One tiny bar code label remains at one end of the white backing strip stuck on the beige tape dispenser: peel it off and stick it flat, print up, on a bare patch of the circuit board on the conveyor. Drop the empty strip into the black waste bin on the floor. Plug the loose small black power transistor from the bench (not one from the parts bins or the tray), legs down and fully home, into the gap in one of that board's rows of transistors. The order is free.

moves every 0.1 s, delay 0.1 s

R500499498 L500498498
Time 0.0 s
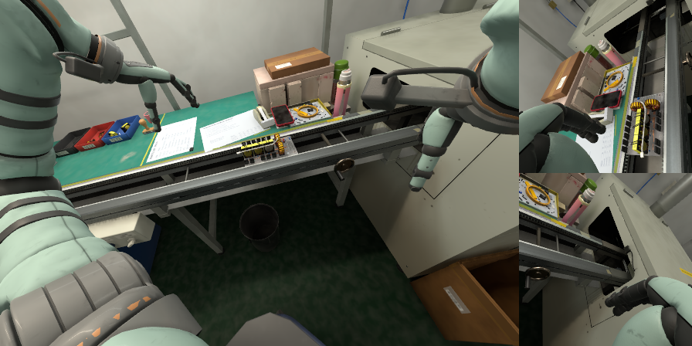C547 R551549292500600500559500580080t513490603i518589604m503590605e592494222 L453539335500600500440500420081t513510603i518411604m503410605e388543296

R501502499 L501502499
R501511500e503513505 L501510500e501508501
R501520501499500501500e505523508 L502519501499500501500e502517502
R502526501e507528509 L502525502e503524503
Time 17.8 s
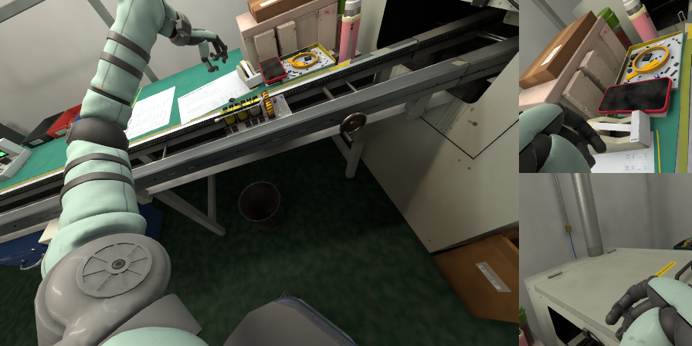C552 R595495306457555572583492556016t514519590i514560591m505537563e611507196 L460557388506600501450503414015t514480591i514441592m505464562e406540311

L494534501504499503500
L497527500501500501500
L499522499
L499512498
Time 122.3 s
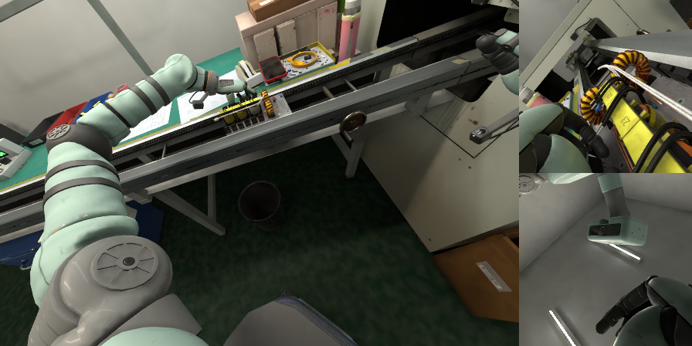C552 R562536306435453559466448422009t513524604i513555605m506536562e601571227 L474580374521598506404522483004t515473590i515448592m506467550e403538309

Lm499498505
Lm497499508
Lm496499509
Lm496500509
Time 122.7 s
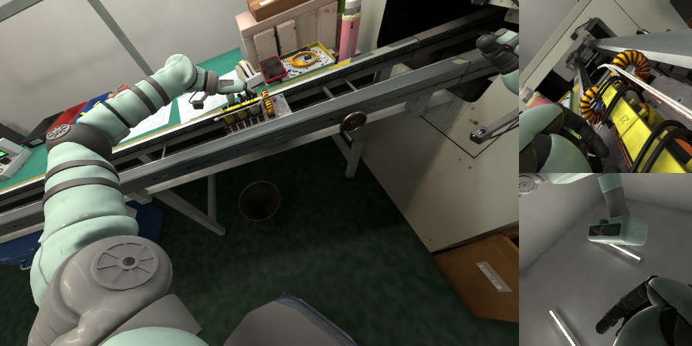C552 R562536306435453559466448422009t513524604i513555605m506536562e601571227 L474580374521598506404522482004t515473591i515448592m506465554e403538308

Lm497501505
L500500499m498503499
Lm501503493
hold
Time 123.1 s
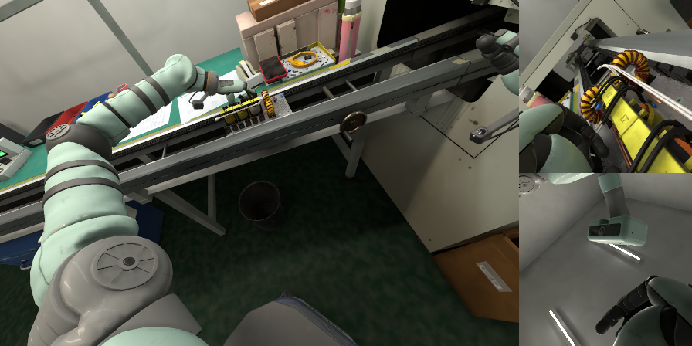C552 R562536306435453559466448422009t513524604i513555605m506536562e601571227 L474580374521598506404522482003t515473591i515447592m501467559e402538308

hold
hold
hold
hold
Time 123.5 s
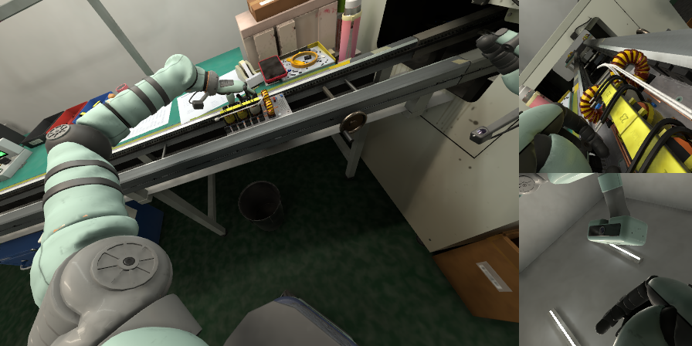C552 R562536306435453559466448422009t513524604i513555605m506536562e602571226 L474581374521598506404522482002t515473591i515448592m503469553e402538308

hold
hold
L499496498
L500495497500501499500
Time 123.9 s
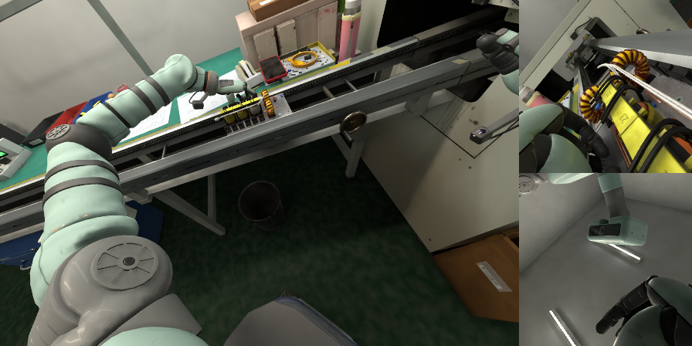C552 R562536306435453559466448422009t513524604i513555605m506536562e602571226 L474580374521598506404522482002t515473591i515448592m503469553e402537308

L500494497500503499500
L500493498500505500500
L501495498500504500500
hold
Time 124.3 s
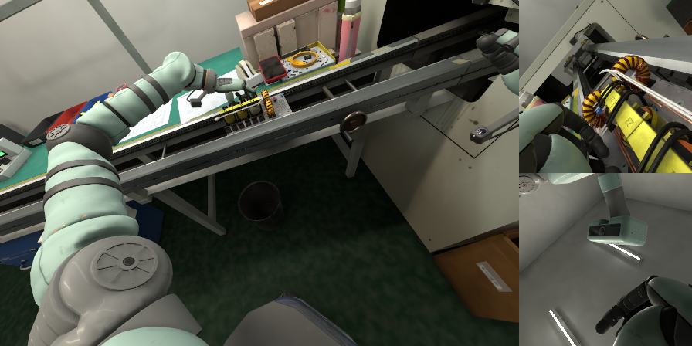C552 R562536306435453559466448422009t513524604i513555605m506536562e602571226 L474578374522597505403523487002t515473591i515448592m503469553e403538309

hold
hold
L499495498500501500500
L499493498
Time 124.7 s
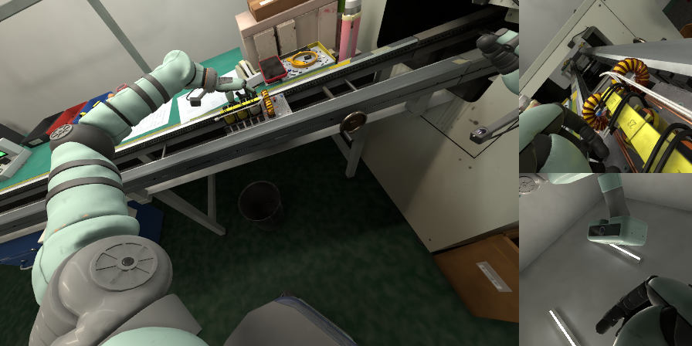C552 R562536306435453559466448422009t513524604i513555605m506536562e602571226 L474578374522597505403523488002t515473591i515448592m503469553e403538309

L499492499500501500500
L498493499
L496495498
L492496497
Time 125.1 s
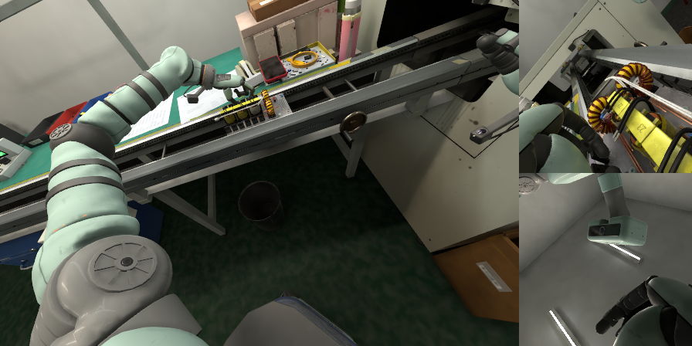C552 R562536306435453559466448422009t513524604i513555605m506536562e602571226 L473576374522597504403523489002t515473591i515448592m503469553e403538309

L490497496
L490499496
L493500497e498506500
L495500498e499508501
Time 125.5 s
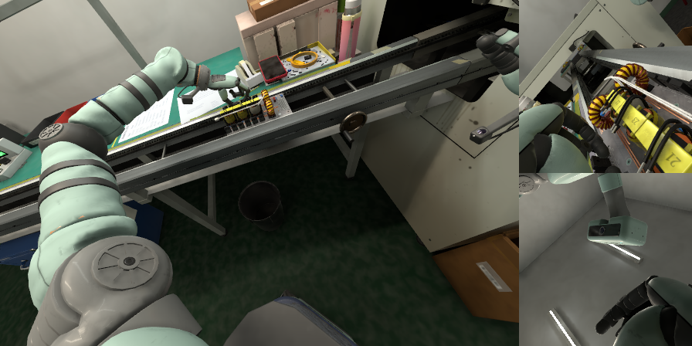C552 R562536306435453559466448422009t513524604i513555605m506536562e602571226 L470576373522597504403523489002t515473591i515448592m503469553e401536307

Le502507501
L499498498
hold
hold
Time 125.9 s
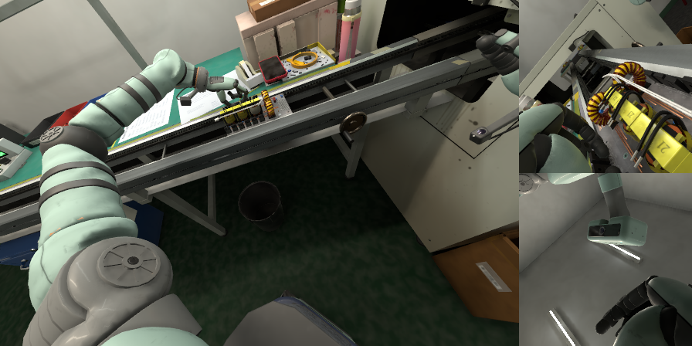C552 R562536306435453559466448422009t513524604i513555605m506536562e602571227 L469577373522597504403523489002t515473591i515448592m503469553e401537307

hold
hold
hold
L499499495502500499500
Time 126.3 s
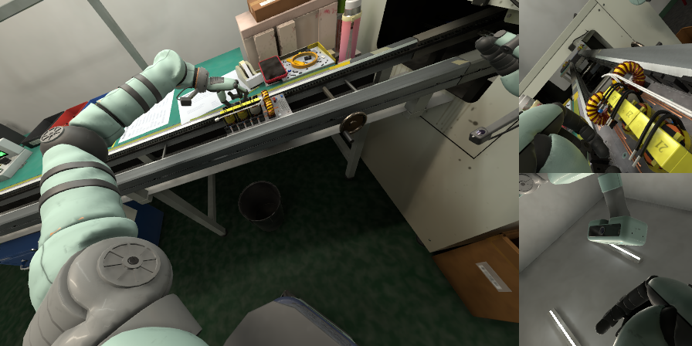C552 R562536306435453559466448422009t513524604i513555605m506536562e601571226 L469577373522597504403523489002t515473591i515448592m503469553e401537307

L499500493e496501496
L502500495501500499500e499507500
L505501498e503513504
L506501501e506515507
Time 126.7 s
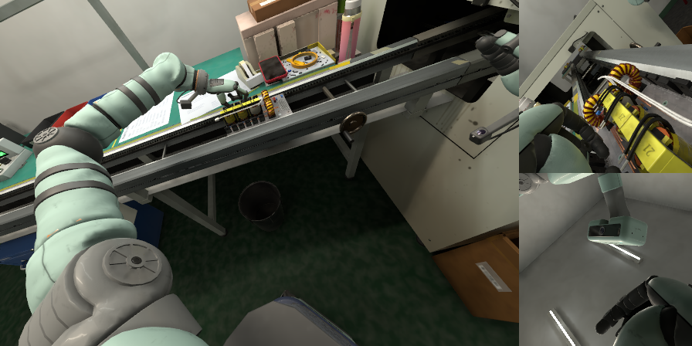C552 R562536306435453559466448422009t513524604i513555605m506536562e602571227 L469577372523597506403524490002t515473591i515448592m503469553e400537306

L507501502e506516506
L506501500e506515506
L505502500e506514506
L504502500e505512504
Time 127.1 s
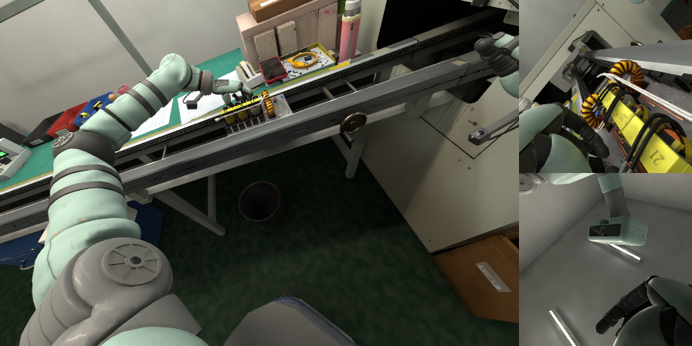C552 R562537306435453560466448422009t513524604i513555605m506536562e601571226 L472579373524597506404524490002t515473591i515448592m503469553e402543308

L503503499e504511503
L501500498e502508501
hold
hold
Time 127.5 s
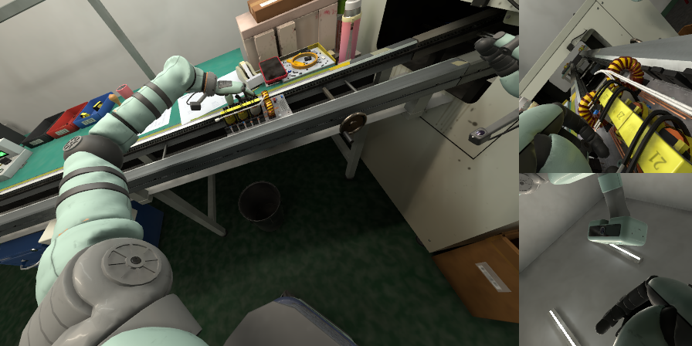C552 R562536306435453560466448422009t513524604i513555605m506536562e601571226 L473580373524597506404524490002t515473591i515448592m503469553e402545309

hold
L500498500503495498500e498505499
L500498501505491495500
L500497500506491494500e491505493
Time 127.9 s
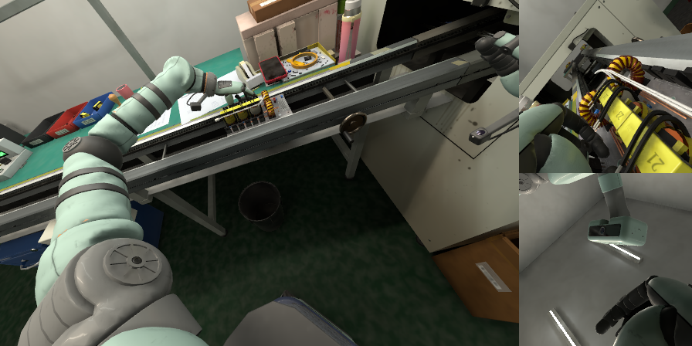C552 R562536306435453559466448422009t513524604i513555605m506536562e601571226 L474580374525597508404526487002t515473591i515448592m503469553e401545308

L502497500506492494500
L505498500503495496500
L507498500
L508498500
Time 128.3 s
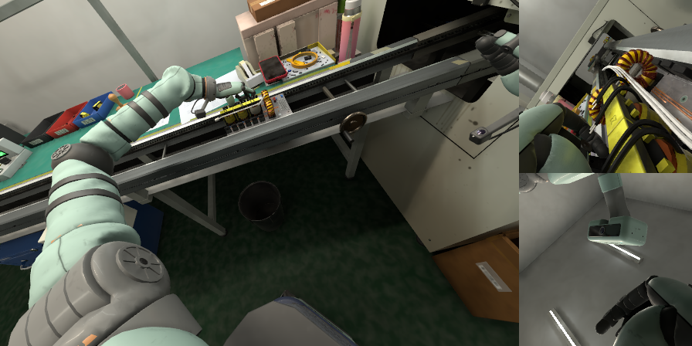C552 R562536306435453559466448422009t513524604i513555605m506536562e602571227 L475580375531593518409534478002t515473591i515448592m503469553e398546305

L508498499500501501500
L505498498498504503500
L502498496496507504500
L500499495494510505500
